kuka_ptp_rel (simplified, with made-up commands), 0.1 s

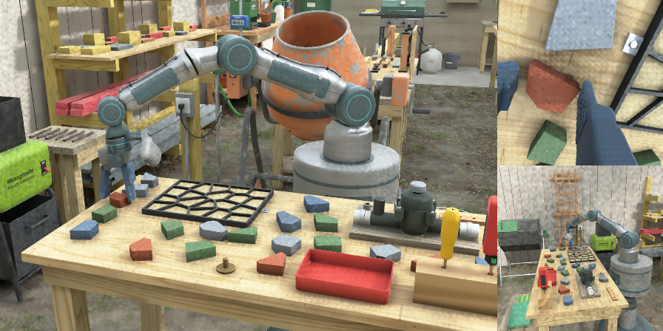R joints 66 60 57 5 70 -56, 329 -630 28, 2 14 -99, 20 97 15, 71. Torso joints 132. Base. Camera 1760 -147 625, -94 -9 -33, -10 100 -1

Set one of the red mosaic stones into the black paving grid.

PTP_REL {A1 -0.02, A2 0.11, A3 -0.18, A4 -0.01, A5 0.13, A6 0.04}
